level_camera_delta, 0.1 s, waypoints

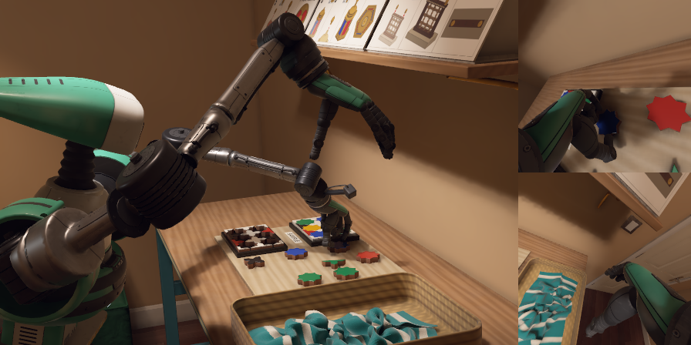R 135 248 1185, 0 100 0, 100 0 -7, 96, tips 15 -12 123, 21 106 124, 4 106 125, -13 107 122, -28 104 102. L 162 610 1767, 0 100 0, -56 0 -83, 32, tips 15 -15 108, 16 -79 109, 6 -43 74, -10 -40 66, -22 -39 60. Base. Camera 636, -1 23 97, 100 6 0

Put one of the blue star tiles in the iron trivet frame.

R500500500500500500500 L501510500500500500493t501496499i501505499m501500499r500500499l501500500 B500500500
